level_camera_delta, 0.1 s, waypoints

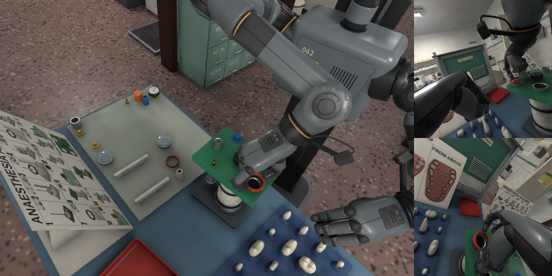R 139 494 289, 2 100 1, -96 2 -27, 23, tips 16 19 108, 26 73 109, 6 45 64, -13 42 57. L 260 488 201, -55 82 15, 77 44 46, 0, tips 16 -38 123, 24 -49 124, 6 -50 124, -13 -51 121. Base. Camera 723, 6 77 63, 100 -7 0

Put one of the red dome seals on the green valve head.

R499504501497500504485t501507499i499494498m500500500r500500501 L500499500500500500500t500497499i500497500m500500499r499499500 B500500500
